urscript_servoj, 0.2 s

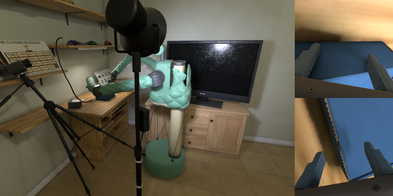R joints 116 30 -123 118 -99 61 -2, 716 -53 925, 31 0 -95, 95 0 31, 66. L joints 78 22 -80 74 101 -83 48, 887 -28 861, -20 -37 -91, 1 -93 38, 78. Torso joints 600. Base. Camera -241 1662 1458, 26 -91 -32, -96 -27 0
servoj([2.0246, 0.5274, -2.1409, 2.0599, -1.7208, 1.0722, -0.0355]) # right
rq_move(102) # right
servoj([1.3618, 0.3874, -1.3960, 1.2947, 1.7576, -1.4407, 0.8324]) # left
rq_move(75) # left
set_torso([0.600])
set_base([0.000, 0.000, 0.0000])

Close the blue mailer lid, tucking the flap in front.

servoj([2.0066, 0.5804, -2.1250, 2.0318, -1.6535, 1.0376, -0.1347]) # right
servoj([1.3759, 0.3993, -1.3837, 1.2949, 1.7674, -1.4635, 0.8276]) # left
set_base([0.000, 0.000, -0.0008])
